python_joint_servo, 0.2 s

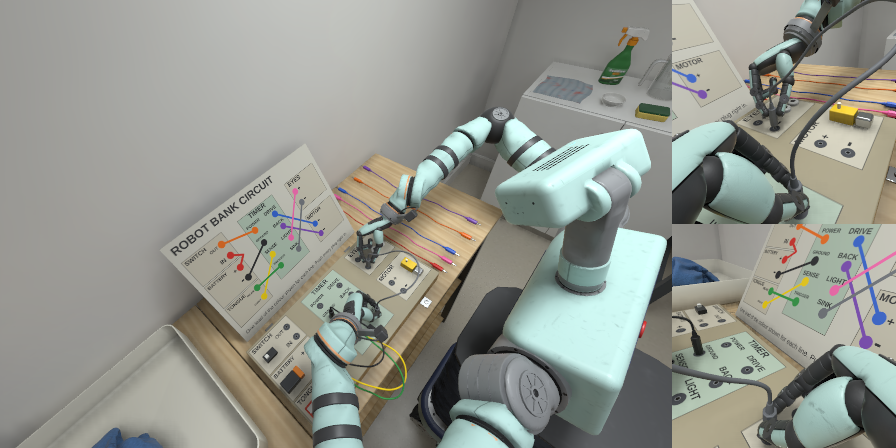R joints 119 49 -90 108 96 -27 80, 490 111 906, -38 56 -74, 84 55 -2, 2, tips 13 29 105, 14 49 105, 6 38 53. L joints 141 118 -125 136 -58 47 168, 391 209 905, -33 -52 -79, -83 55 -2, 0, tips 14 -31 104, 13 -50 105, 6 -38 52. Torso joints 104. Base. Camera 221 446 1568, 48 -43 -77, -74 -67 -9
right.servo_j([2.073, 0.852, -1.579, 1.887, 1.674, -0.474, 1.399])
right.gripper.move(0.002)
right.move_thumb(0.013, 0.029, 0.105)
right.move_index(0.014, 0.049, 0.105)
right.move_middle(0.006, 0.038, 0.053)
left.servo_j([2.461, 2.059, -2.187, 2.371, -1.018, 0.819, 2.933])
left.gripper.move(0.000)
left.move_thumb(0.014, -0.031, 0.104)
left.move_index(0.013, -0.050, 0.105)
left.move_middle(0.006, -0.038, 0.052)
torso.move(0.104)
base.move(0.000, 0.000, 0.000)

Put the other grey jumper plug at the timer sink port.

right.gripper.move(0.006)
right.move_thumb(0.013, 0.026, 0.105)
right.move_index(0.014, 0.052, 0.106)
left.servo_j([2.460, 2.059, -2.189, 2.371, -1.019, 0.818, 2.932])
left.move_thumb(0.016, -0.051, 0.096)
left.move_index(0.016, -0.031, 0.097)
